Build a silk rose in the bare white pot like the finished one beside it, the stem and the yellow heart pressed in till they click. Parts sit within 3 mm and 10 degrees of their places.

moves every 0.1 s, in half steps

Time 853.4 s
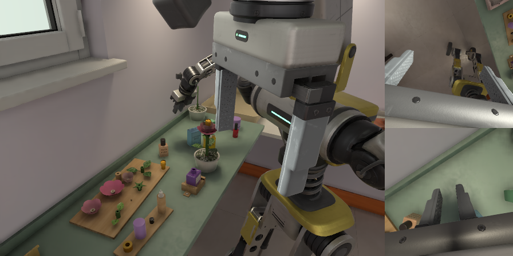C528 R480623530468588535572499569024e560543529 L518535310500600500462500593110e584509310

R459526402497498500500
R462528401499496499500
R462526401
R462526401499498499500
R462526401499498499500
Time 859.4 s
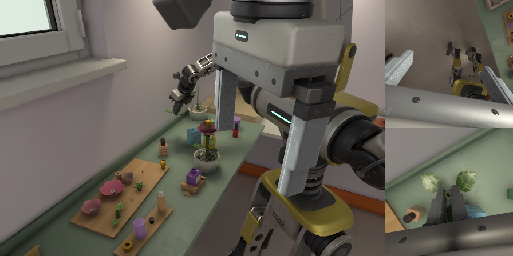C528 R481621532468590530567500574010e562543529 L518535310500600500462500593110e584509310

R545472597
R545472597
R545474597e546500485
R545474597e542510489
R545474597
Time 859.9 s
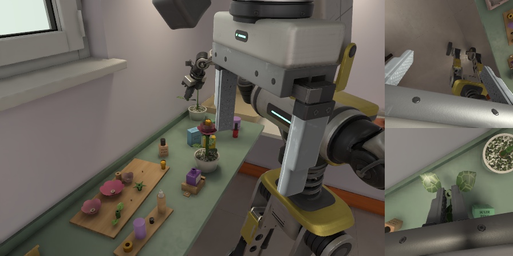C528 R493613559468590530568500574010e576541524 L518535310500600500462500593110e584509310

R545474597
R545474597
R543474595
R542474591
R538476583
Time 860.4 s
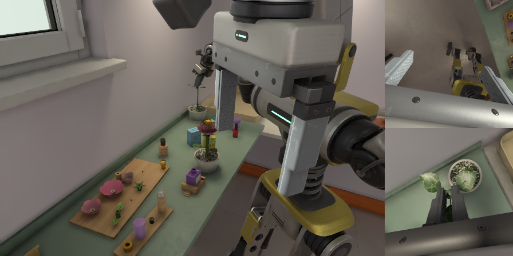C528 R505606585468590529567500574010e579545524 L518535310500600500462500593110e584509310

R529482564
R518488543
R508494521
hold
hold
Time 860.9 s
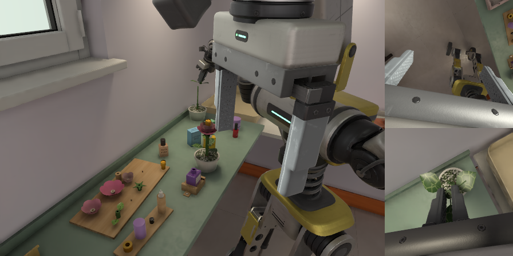C528 R508604592468590530567500574010e577548526 L518535310500600500462500593110e584509310

R489504512500498500500
R478508521
R481514518
R491516510e492518506
R497516503e499516504
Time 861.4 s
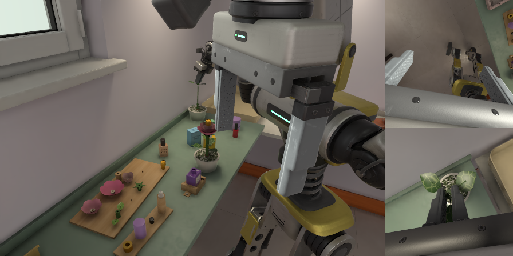C528 R505607596467590529567500575010e573551528 L518535310500600500462500593110e584509310

R500516500
R500522500
R499530499
R500540500500500500500
R500548500
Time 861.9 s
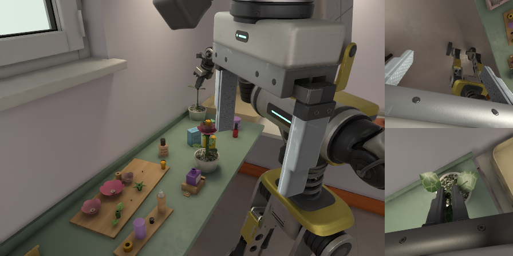C528 R505615596467590529567500575011e573554529 L518535310500600500462500593110e584509310

R500550500
R500548500
R500548500
R500548500500500500507
R500546500
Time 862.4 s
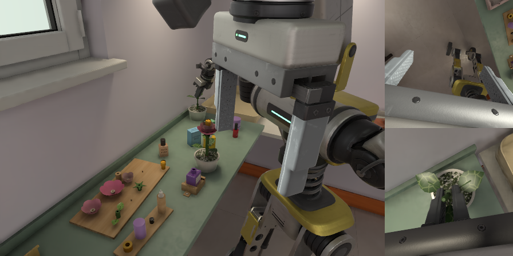C528 R505629596467590529567500575012e572559530 L518535310500600500462500593110e584509310

R500540500
R500530500
R500520500
R501510499500500500507
hold
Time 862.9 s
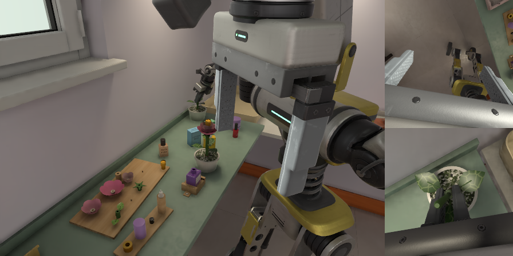C528 R505635596467590529567500575013e570562531 L518535310500600500462500593110e584509310

hold
hold
R500498500500500500511
hold
hold
hold
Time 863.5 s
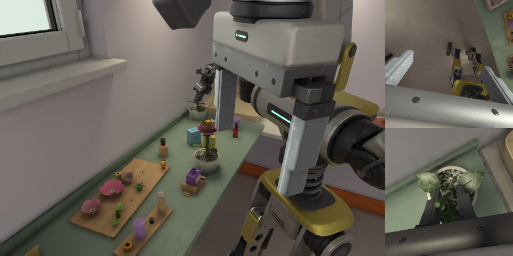C528 R505634596467590529567500575024e570562531 L518535310500600500462500593110e584509310

R500490500
R500470500e508494497
R500446500
R501426501
R498420493
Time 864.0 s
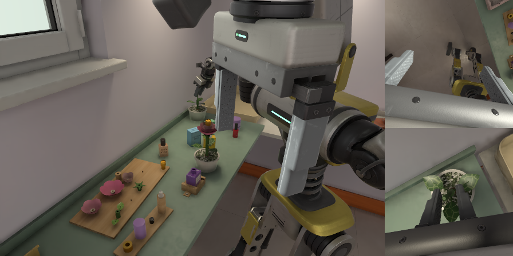C528 R505624596467590529567500575024e572558530 L518535310500600500462500593110e584509310

R493422481
R486440458
R476472430e522468485
R468498410499498499500
R469512402
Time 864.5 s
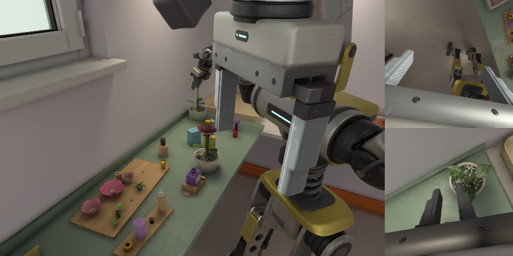C528 R500611581468590529566500575024e577547526 L518535310500600500462500593110e584509310

R469518400499498499500
R469518397
R469518397497498500500e493482496
R468520398e486488501
R466520400499498499500e476490506
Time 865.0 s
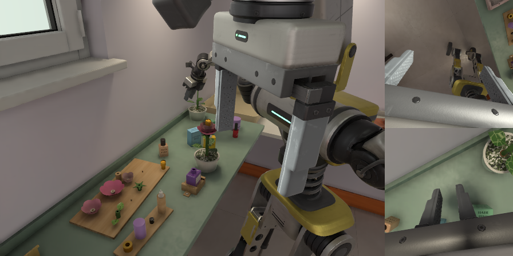C528 R492616553468590528565500576024e575540524 L518535310500600500462500593110e584509310

R468518398499498499500
R468518398
R468518398
R468518398499498499500
R468518398
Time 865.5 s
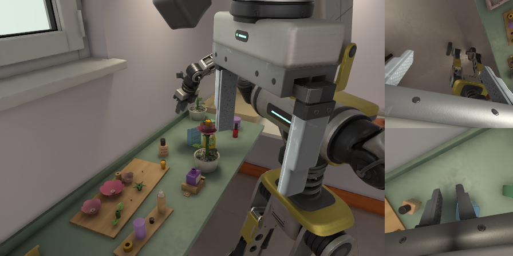C528 R483621525468591527564499577024e564540527 L518535310500600500462500593110e584509310

R468518398499498499500
R468518398
R469518400
R468518398499498499500
R468518398
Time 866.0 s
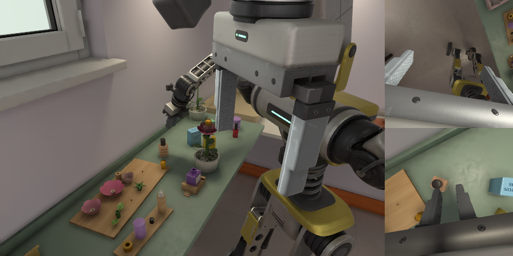C528 R475626497469591526563499578024e540551531 L518535310500600500462500593110e584509310

R468518398
R468518398500498500500
R468518398499498499500
R469518397499498499500
R469518397e405568436
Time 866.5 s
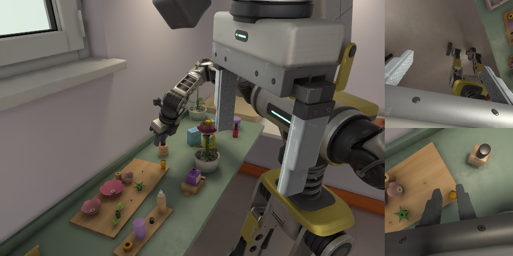C528 R467631470469592525562499579024e511573522 L518535310500600500462500593110e584509310

R468516398499498501500e414560425
R466516397499496501500
R469520397499498499500
R469518397499498499500
R469516397
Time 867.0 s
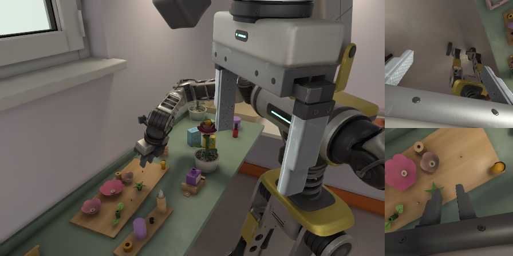C528 R458635441469592524560500580024e491588499 L518535310500600500462500593110e584509310

R468518398499498499500
R468518398
R468518398499496501500
R471516401499496501500
R471514407
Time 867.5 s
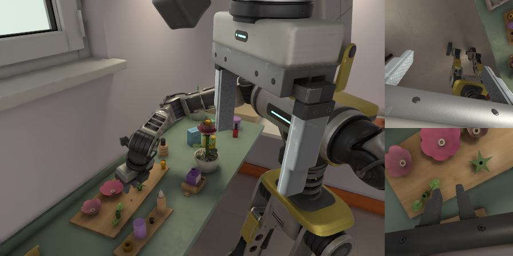C528 R450640414469592523559500581024e482594472 L518535310500600500462500593110e584509310

R476514422499498499500
R482510446
R490506469
R495502488
hold
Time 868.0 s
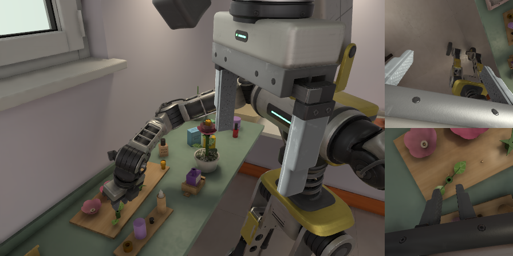C528 R446642401470593522558499581024e481594458 L518535310500600500462500593110e584509310

hold
hold
R490506508500488500500
R482516514500476500500
R481524515500472500500
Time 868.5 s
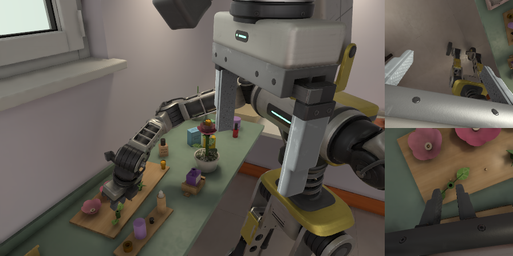C528 R443645403467593519549500587024e481594461 L518535310500600500462500593110e584509310

R485530514499474501500
R490536508
R497538503500496500500
R500532500
R500526500
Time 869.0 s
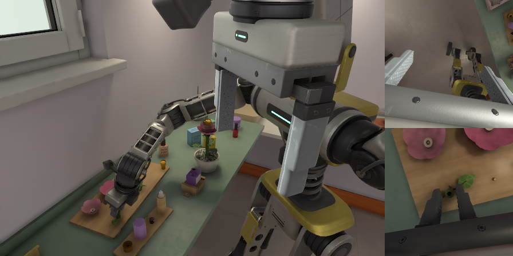C528 R442654404466593515540500592024e482597464 L518535310500600500462500593110e584509310

R500514500
R500504500
hold
hold
R500500500500500500497
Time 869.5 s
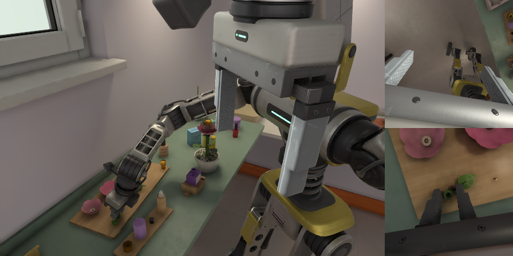C528 R442655404465593515540500591024e483598464 L518535310500600500462500593110e584509310

hold
R500500500500500500497
hold
R500500500500500500497
hold
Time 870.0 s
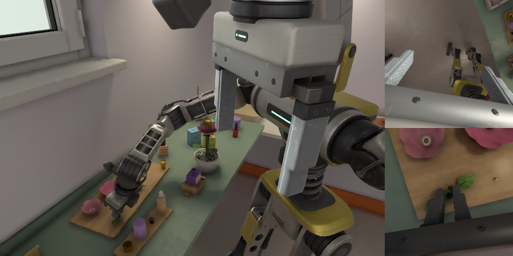C528 R442655404465593515540500591013e483598464 L518535310500600500462500593110e584509310

R500500500500500500497
hold
R500500500500500500497
hold
hold
R500500500500500500497
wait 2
R500482500
R499462501
R502454510500500500497
